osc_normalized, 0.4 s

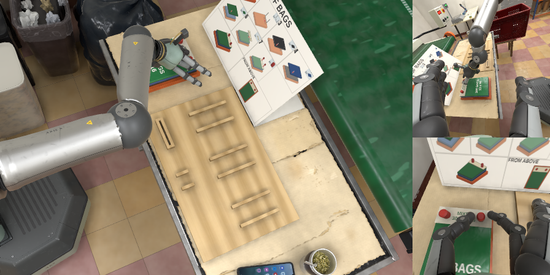R 749 -70 868, 72 -6 -69, -3 -100 6, 22, tips 0 -21 145, 23 93 136, 0 19 147, -23 93 136. L 567 140 1129, 2 -91 -41, -93 14 -35, 126, tips 0 76 145, 23 -74 147, 0 -74 147, -23 -74 147. Base. Camera 281 -616 2013, 29 24 -93, 82 -56 12

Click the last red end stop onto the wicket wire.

[-0.001, 0.002, 0.000, 0.000, 0.000, 0.000, 0.82, 0.000, 0.029, 0.000, 0.000, 0.034, -0.025, 0.000, -0.038, 0.000, 0.000, 0.031, -0.028, 0.000, 0.000, 0.000, 0.000, 0.000, 0.000, -1.00, 0.000, 0.000, 0.000, 0.000, 0.000, 0.000, 0.000, 0.000, 0.000, 0.000, 0.000, 0.000, 0.000, 0.000, 0.000]
